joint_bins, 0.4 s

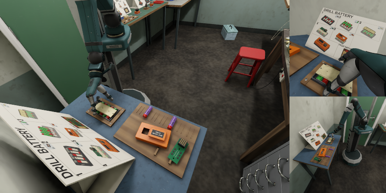R joints 91 37 119 -29 35, 79 -585 52, 34 -34 -88, -47 -87 16, 71, tips 15 -12 123, 16 104 124, 6 44 74. Torso joints 636. Base. Camera 331 -980 522, -8 69 -72, 100 3 -8

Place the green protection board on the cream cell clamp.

121 114 128 144 117 152 128 137 129 128 116 129 128 128 128 128 128 128 128
